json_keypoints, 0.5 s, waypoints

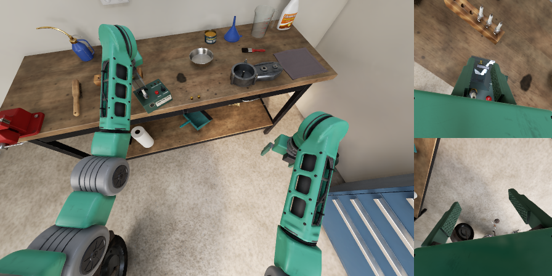R 525 -161 949, 0 0 -100, 0 -100 0, 104. L 584 574 1059, 27 55 -79, 90 -44 0, 35. Camera 254 26 1497, 38 18 -91, 44 -90 0
{"right": {"points": [525.4, -160.8, 1068.7, 525.4, -98.9, 948.7, 525.4, -222.9, 948.8]}, "left": {"points": [551.4, 507.2, 1153.3, 608.2, 561.6, 1058.6, 559.1, 585.6, 1058.7]}}

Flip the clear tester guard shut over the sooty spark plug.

{"left": {"points": [551.4, 507.1, 1153.2, 601.5, 564.9, 1058.7, 565.8, 582.3, 1058.7]}}
